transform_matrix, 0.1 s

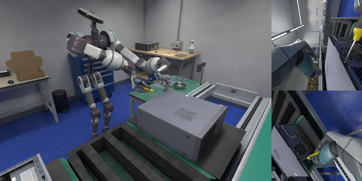R 814 -33 1011, 97 20 -14, -6 -34 -94, 7, tips 22 38 153, 24 75 155, 9 56 79. L 1013 -58 1109, 83 -30 -48, 15 93 -32, 24, tips 21 -27 153, 22 -89 155, 9 -54 93. Base. Camera 1519 -888 1496, -63 66 -41, 72 69 -1
right matrix: 0.233 -0.060 0.971 0.814 -0.919 -0.342 0.199 -0.033 0.319 -0.938 -0.135 1.011; gripper: 0.007; thumb: 0.022 0.038 0.153; index: 0.024 0.075 0.155; middle: 0.009 0.056 0.079
left matrix: -0.541 0.151 0.827 1.013 -0.196 0.934 -0.299 -0.058 -0.817 -0.324 -0.476 1.109; gripper: 0.024; thumb: 0.021 -0.027 0.153; index: 0.022 -0.089 0.155; middle: 0.009 -0.054 0.093
base: 0.000 0.000 0.000

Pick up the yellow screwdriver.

right matrix: 0.233 -0.060 0.971 0.818 -0.919 -0.341 0.199 -0.033 0.319 -0.938 -0.134 1.011; gripper: 0.000; thumb: 0.025 0.061 0.146; index: 0.028 0.053 0.147
left matrix: -0.543 0.150 0.826 1.013 -0.197 0.934 -0.299 -0.058 -0.816 -0.325 -0.477 1.109; thumb: 0.021 -0.028 0.153
